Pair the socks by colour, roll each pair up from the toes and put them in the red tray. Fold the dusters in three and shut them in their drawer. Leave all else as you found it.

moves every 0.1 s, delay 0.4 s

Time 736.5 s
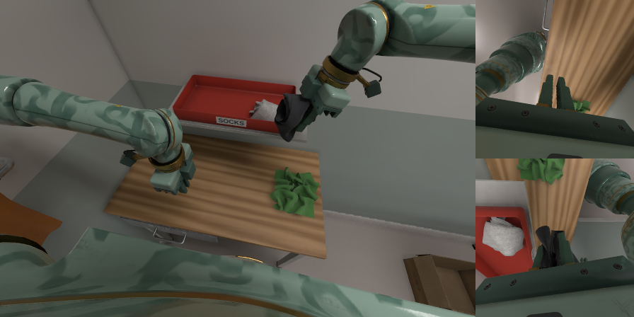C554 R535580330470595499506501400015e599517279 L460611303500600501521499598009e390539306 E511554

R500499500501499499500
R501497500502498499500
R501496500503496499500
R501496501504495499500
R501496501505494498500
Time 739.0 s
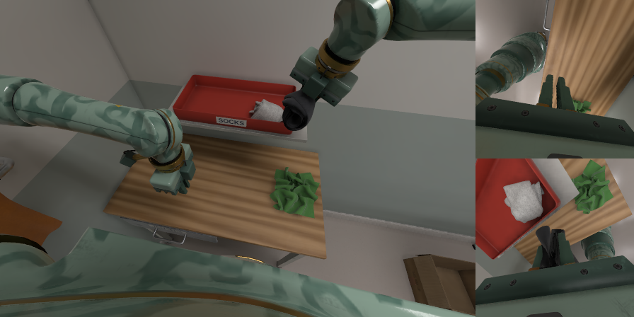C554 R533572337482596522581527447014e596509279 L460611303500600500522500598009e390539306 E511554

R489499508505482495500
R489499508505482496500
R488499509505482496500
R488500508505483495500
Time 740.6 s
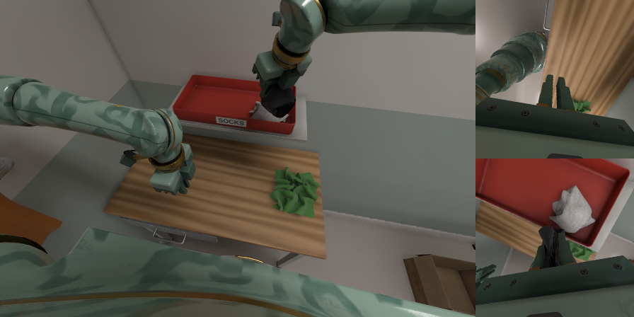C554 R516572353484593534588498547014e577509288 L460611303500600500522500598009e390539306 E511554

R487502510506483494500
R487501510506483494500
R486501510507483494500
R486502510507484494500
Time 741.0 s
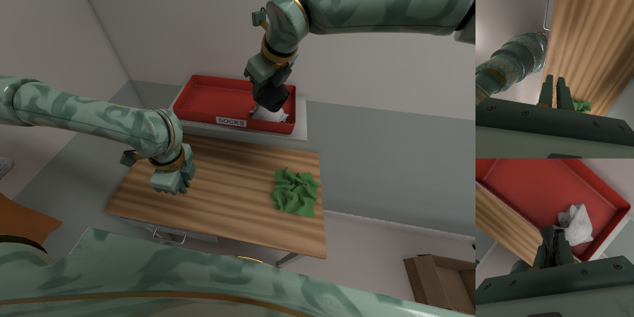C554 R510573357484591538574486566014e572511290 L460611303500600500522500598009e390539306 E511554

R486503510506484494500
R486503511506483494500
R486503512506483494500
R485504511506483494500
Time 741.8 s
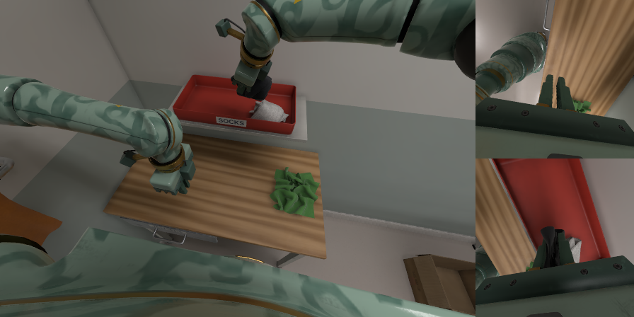C554 R499575367480587544531463587014e560516293 L460611303500600500522500598009e390539306 E511554

R488504509505488496500
R489508508503491498500
R490512508502493499500
R491515508502495500500
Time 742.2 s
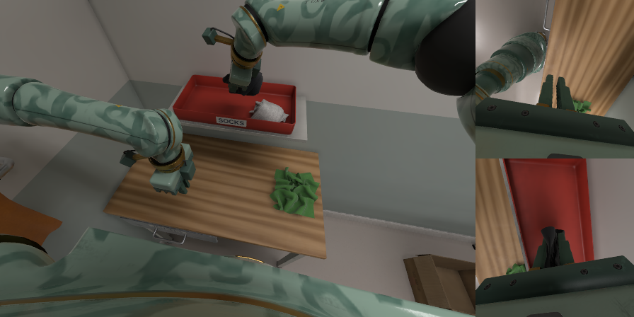C554 R493577372478585547508454588014e553520295 L460611303500600500522500598009e390539306 E511554

R491517507502496500500
R492517506502496500500
R493515505502497501500
R495511504501498501500
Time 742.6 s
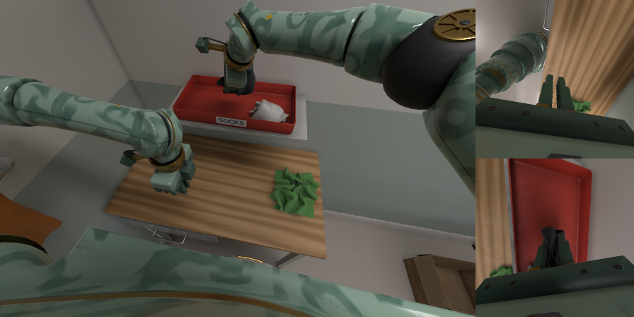C554 R489582376474584547496450587014e548526295 L460611303500600500522500598009e390539306 E511554

R496508503501498500500
R498505502
hold
hold
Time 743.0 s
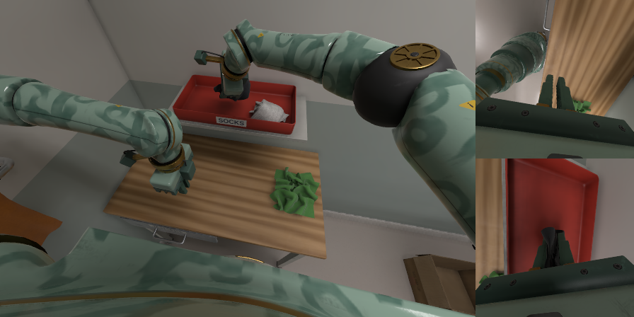C554 R486589379471583548492448585014e544533295 L460611303500600500522500598009e390539306 E511554

R500499499
hold
hold
hold
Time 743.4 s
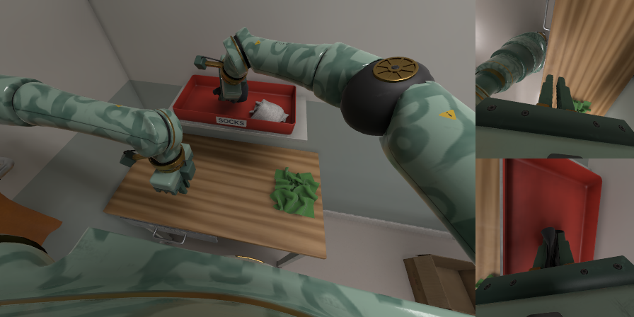C554 R485591380471583548491448585014e542534295 L460611303500600500522500598009e390539306 E511554

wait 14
R500501499
R500503499
R500505500501499500500
R500505500
R500505499
R500505499501500500500
R500505499
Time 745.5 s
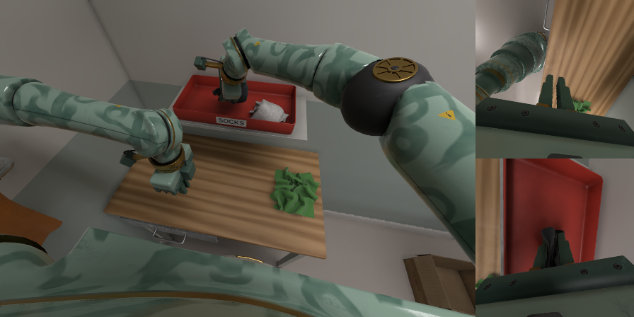C554 R485592379471583548491448585014e542535295 L460611303500600500522500598009e390539306 E511554

R500505500501500500500
R500505500
R499505500501500500500
R500505499502500500500
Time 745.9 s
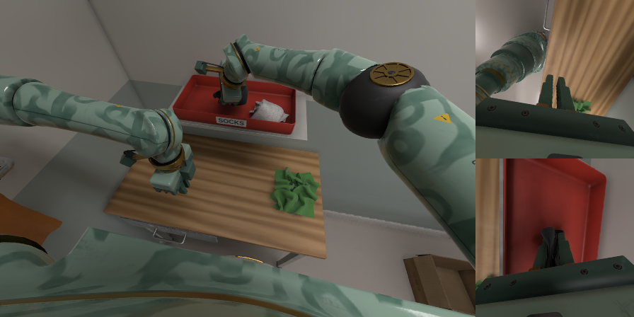C554 R485594379471582549491447584014e543536295 L460611303500600500522500598009e390539306 E511554

R500505499
R500505499501499501500
R500505500
R500504500501500500500
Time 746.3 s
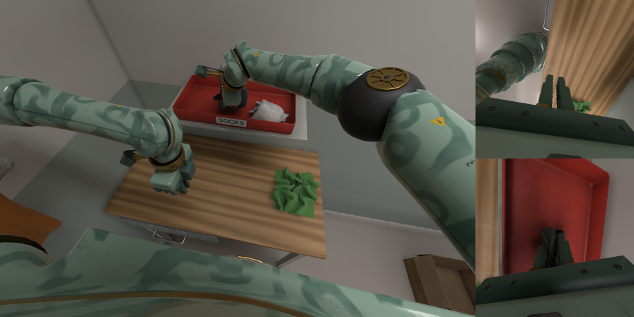C554 R485597380471582550492446584014e543538295 L460611303500600500522500598009e390539306 E511554

R500503500
R500502499
hold
hold
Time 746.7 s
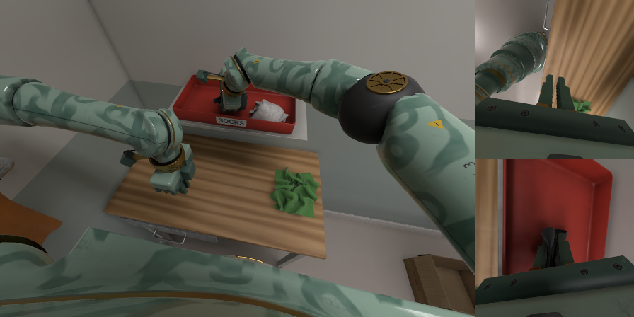C554 R485599380470581551492445583014e543539295 L460611303500600500522500598009e390539306 E511554

hold
hold
hold
hold
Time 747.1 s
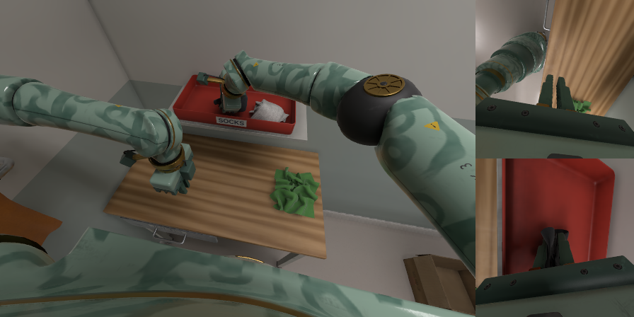C554 R485600380470580551492444583014e543540295 L460611303500600500522500598009e390539306 E511554

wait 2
R500498501500499500510
R499497502500500500518
R498497502
R498496501
R496495500
R494494498500500500504
R491492495
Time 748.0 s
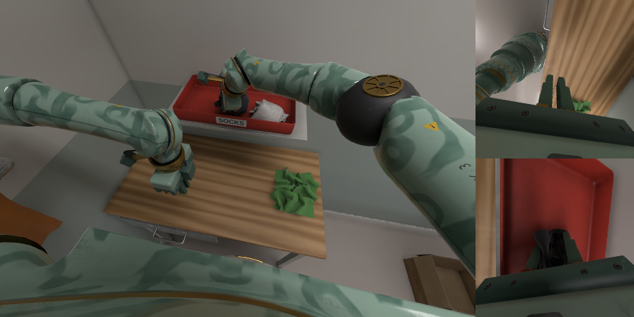C554 R485599380470580551492444583032e542540295 L460611303500600500522500598009e390539306 E511554

R489489493
R490485492
R492481491501500500504
R495479490
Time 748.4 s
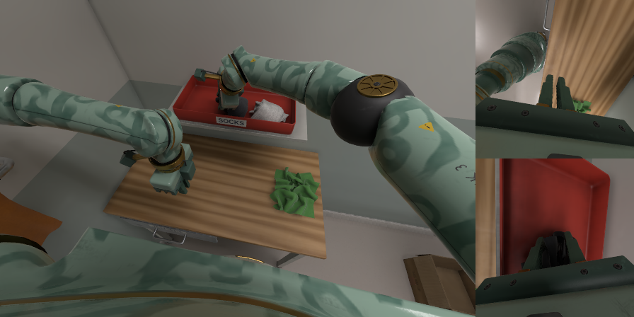C554 R483597380470581551492445583036e540538295 L460611303500600500522500598009e390539306 E511554

R497478490
R499480489498500500500
R500482488496501500500
R504484487495502500500
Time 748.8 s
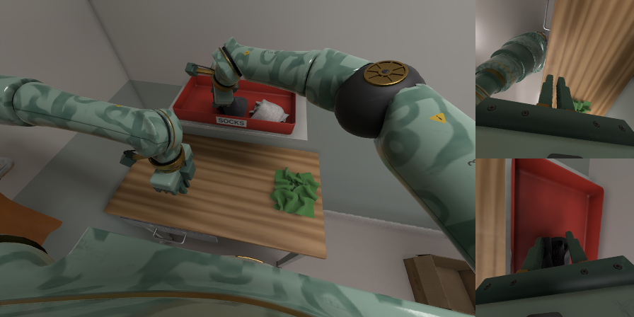C554 R478590377470580552492444582040e542532295 L460611303500600500522500598009e390539306 E511554

R507484486495502500503
R510485485494502500500
R513486484494502500500
R516487483494502500500
